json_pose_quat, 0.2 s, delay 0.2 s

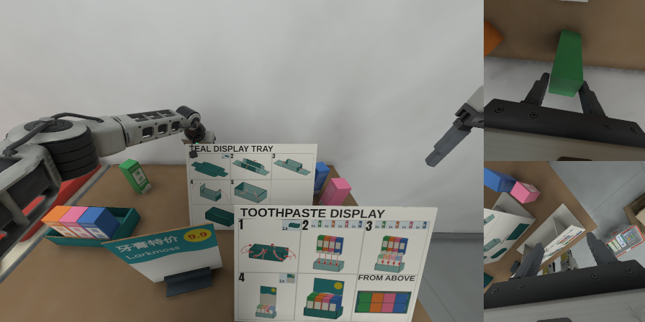R 331 -387 1167, 0 0 -100, -50 -86 0, 75. L 672 151 945, 40 -7 -91, 17 98 0, 52. Base. Head 0 40. Camera 125 0 1353, 77 0 -64, 0 -100 0
{"right": {"position": [0.331, -0.387, 1.167], "rotation": [0.000, 0.965, -0.261, 0.000], "gripper": 0.075}, "left": {"position": [0.672, 0.151, 0.945], "rotation": [0.209, 0.086, 0.974, -0.018], "gripper": 0.052}, "base": [0.000, 0.000, 0.000], "head": [0.000, 0.699]}

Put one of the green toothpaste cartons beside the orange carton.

{"left": {"position": [0.672, 0.151, 0.958], "gripper": 0.041}}
